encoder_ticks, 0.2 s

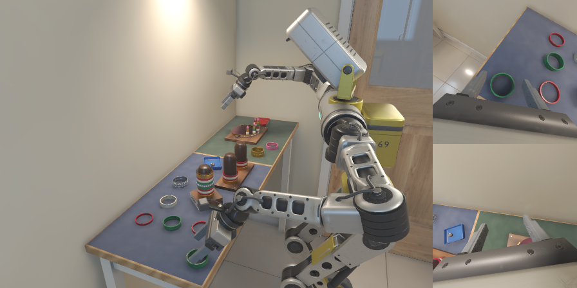R joints 114 76 -106 101 -94 55 15, 540 -379 195, 66 13 -74, 21 -98 1, 76. L joints 92 98 -110 122 47 -44 -127, 423 443 50, 66 11 -74, 17 -99 0, 76. Torso joints 335. Base. Camera 190 1043 640, 24 -88 -41, -97 -25 -3
3341,2915,841,3196,982,2672,2220,76,3099,3166,796,3437,2577,1548,603,76,335,0,0,2048

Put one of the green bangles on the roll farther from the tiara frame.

3340,2914,841,3196,982,2672,2220,76,3080,3156,775,3426,2534,1575,640,76,335,0,0,2048
